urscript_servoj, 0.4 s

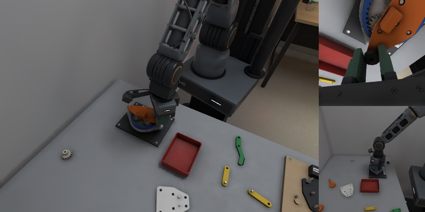R joints -6 18 121 0 41 41, 438 43 80, 0 0 -100, -56 -83 0, 25. Torso joints 450. Base. Camera 758 279 566, -54 -41 -74, -65 76 5
servoj([-0.1128, 0.3216, 2.1084, -0.0004, 0.7137, 0.7086])
rq_move(188)
set_torso([0.450])
set_base([0.000, 0.000, 0.0000])

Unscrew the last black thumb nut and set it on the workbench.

servoj([-0.1138, 0.3188, 2.1089, -0.0034, 0.7148, -0.2064])
rq_move(215)
set_base([0.000, 0.000, 0.0002])
